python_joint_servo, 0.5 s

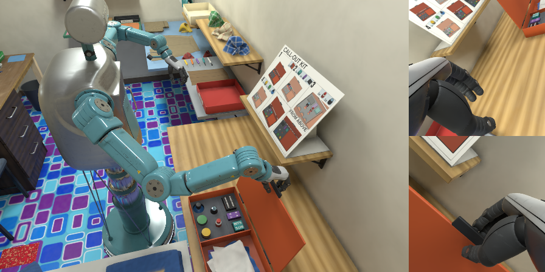R joints 45 41 -3 73 44 -76 -12, 585 -483 295, 9 0 -100, 100 3 9, 16, tips 15 31 125, 21 63 125, 4 62 125. L joints 49 88 -51 131 89 -43 2, 372 271 318, 3 -13 -99, -76 64 -11, 39, tips 15 -20 124, 21 -74 125, 4 -74 126. Torso joints 425. Base. Camera 234 -949 1012, 17 73 -66, 97 -23 0
right.servo_j([0.789, 0.715, -0.046, 1.268, 0.760, -1.322, -0.201])
right.gripper.move(0.016)
right.move_thumb(0.015, 0.031, 0.125)
right.move_index(0.021, 0.063, 0.125)
right.move_middle(0.004, 0.062, 0.125)
left.servo_j([0.853, 1.543, -0.894, 2.288, 1.555, -0.758, 0.037])
left.gripper.move(0.039)
left.move_thumb(0.015, -0.020, 0.124)
left.move_index(0.021, -0.074, 0.125)
left.move_middle(0.004, -0.074, 0.126)
torso.move(0.425)
base.move(0.000, 0.000, 0.000)

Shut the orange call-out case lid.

right.servo_j([0.705, 0.740, 0.004, 1.368, 0.784, -1.320, -0.176])
right.move_index(0.021, 0.062, 0.126)
right.move_middle(0.004, 0.062, 0.126)
left.servo_j([0.853, 1.543, -0.894, 2.289, 1.554, -0.758, 0.038])
left.move_thumb(0.015, -0.020, 0.125)
